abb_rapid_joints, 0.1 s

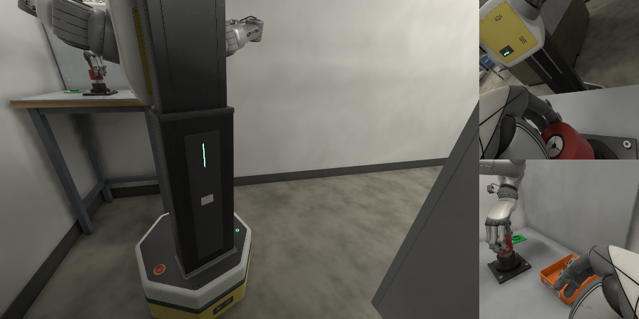R joints 85 79 -65 128 -95 45 -100, 485 -79 1052, -9 59 -81, 99 17 1, 66, tips 12 10 134, 25 92 135, 7 92 135, -11 44 71. L joints 102 42 -96 56 142 -110 -128, 669 223 986, 0 0 -100, 96 29 1, 54, tips 13 -15 134, 26 -86 136, 7 -85 136, -11 -79 131. Torso joints 613. Base. Camera -693 218 1022, 74 -51 -43, -56 -83 1
T_ROB_R: MoveAbsJ [85.2,79.4,-65.1,127.7,-94.9,45.2,-100.4], vmax, fine, tool0;
T_ROB_R: g_MoveTo 66.0;
T_ROB_R: Set_thumb [11.9,9.6,133.5];
T_ROB_R: Set_index [25.3,91.6,135.1];
T_ROB_R: Set_middle [6.6,91.9,135.1];
T_ROB_R: Set_ring [-10.8,43.7,71.0];
T_ROB_L: MoveAbsJ [101.8,41.9,-95.7,55.9,142.0,-110.2,-127.7], vmax, fine, tool0;
T_ROB_L: g_MoveTo 53.9;
T_ROB_L: Set_thumb [12.9,-15.5,133.5];
T_ROB_L: Set_index [26.4,-86.2,135.7];
T_ROB_L: Set_middle [6.8,-85.0,135.7];
T_ROB_L: Set_ring [-11.2,-78.9,131.1];
Set_torso [613.5];
Set_base [0.0,0.0,0.0];

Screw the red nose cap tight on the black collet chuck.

T_ROB_R: MoveAbsJ [85.3,79.4,-65.1,127.7,-95.0,45.3,-100.2], vmax, fine, tool0;
T_ROB_R: g_MoveTo 66.5;
T_ROB_R: Set_thumb [11.7,9.5,133.5];
T_ROB_R: Set_index [25.3,91.8,135.2];
T_ROB_R: Set_middle [6.6,91.8,135.1];
T_ROB_R: Set_ring [-10.7,43.7,71.1];
T_ROB_L: MoveAbsJ [101.9,48.2,-96.7,60.8,148.8,-97.8,-107.9], vmax, fine, tool0;
T_ROB_L: g_MoveTo 67.0;
T_ROB_L: Set_thumb [11.9,-8.4,133.6];
T_ROB_L: Set_index [25.4,-93.8,135.7];
T_ROB_L: Set_middle [6.8,-92.1,135.7];
T_ROB_L: Set_ring [-11.2,-90.0,131.1];
Set_base [-0.1,0.0,0.0];
